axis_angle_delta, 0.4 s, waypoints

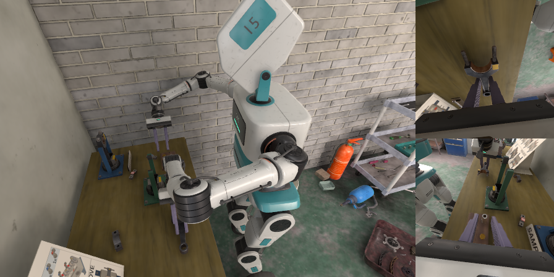R 482 -198 943, -9 74 -67, 99 11 -1, 38. L 395 229 887, -4 52 -85, -100 -9 0, 23. Base. Camera 329 669 1648, -8 -79 -61, -99 11 -2

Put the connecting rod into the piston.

right position: 0.0 0.0 0.0
left position: 0.7 -5.2 7.3; rotation: -0.57 -0.40 0.72 26.4; gripper: 0.0
base: 0.0 0.0 0.0
